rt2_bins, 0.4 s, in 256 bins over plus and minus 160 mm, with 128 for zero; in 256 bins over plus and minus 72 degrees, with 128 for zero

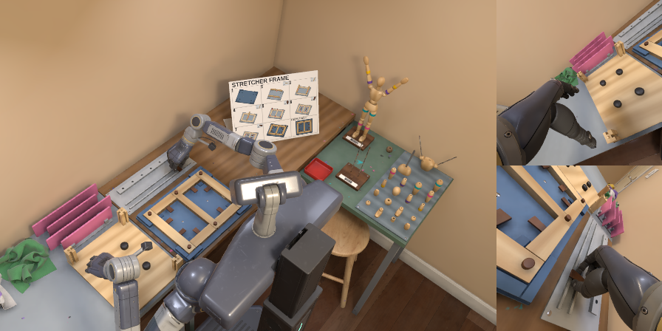R 634 -239 10, 17 0 -99, 0 100 0, 3, tips 15 33 124, 16 60 125, 7 43 71, -10 40 63, -21 39 57. L 348 321 203, 0 0 -100, -100 0 0, 96, tips 15 12 123, 21 -106 124, 4 -106 125, -13 -107 122, -28 -104 102. Base. Camera -335 659 1571, 37 -54 -76, -76 -64 9

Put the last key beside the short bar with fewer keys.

0 128 128 134 128 128 127 255 128 129 128 128 128 128 128 128 126 128 128 126 128 128 127 128 128 128 128 128 128 0 128 128 128 128 128 128 128 128 128 128 128 128 128 128 128 128 128 128
